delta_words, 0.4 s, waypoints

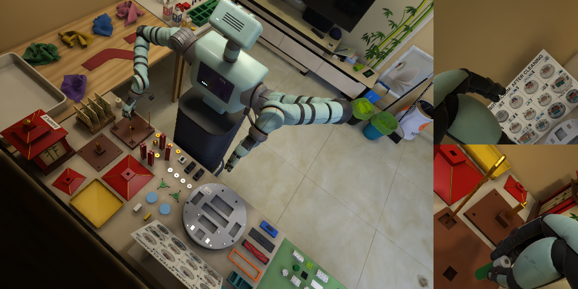R -208 1182 811, 1 100 0, -60 1 -80, 5, tips 13 31 104, 21 49 105, 5 49 105. L 239 764 400, 0 100 0, 60 1 80, 81, tips 13 10 103, 18 -89 104, 3 -90 105. Base. Camera 1320, 19 85 50, 98 -22 0

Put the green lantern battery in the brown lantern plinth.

R right 8 down 52 near 17 tipaway 0 close 5t501510496i498494498m500495498 L right 1 near 1
